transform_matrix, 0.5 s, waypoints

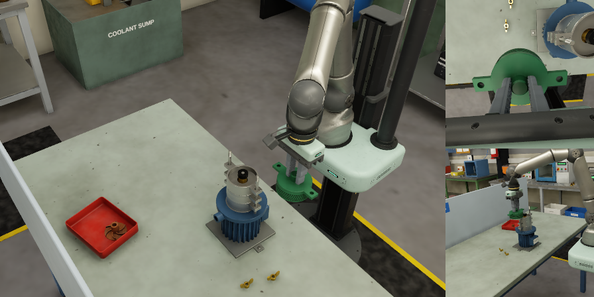R 460 210 316, 0 0 -100, -6 -100 0, 23. Base. Camera 1121 710 1117, -49 -57 -66, -76 65 1
matrix: 0.998 -0.063 0.001 0.460 -0.063 -0.998 0.003 0.210 0.001 -0.003 -1.000 0.316; gripper: 0.023
base: 0.000 0.000 0.000

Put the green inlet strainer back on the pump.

matrix: 0.998 -0.065 -0.002 0.487 -0.065 -0.998 -0.001 0.102 -0.002 0.001 -1.000 0.353; gripper: 0.013
